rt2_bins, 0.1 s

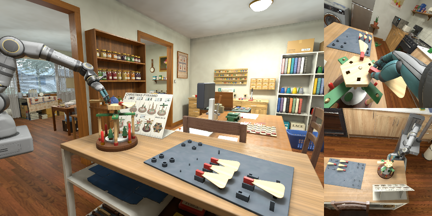R 501 -206 1090, 38 -13 -92, -28 -96 2, 8, tips 13 29 105, 20 50 105, 5 50 105. Base. Camera 120 -1056 1190, 67 73 -16, 74 -68 0

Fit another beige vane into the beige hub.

0 128 128 126 128 128 128 255 128 128 128 128 128 128 128 128 128 128 128 128
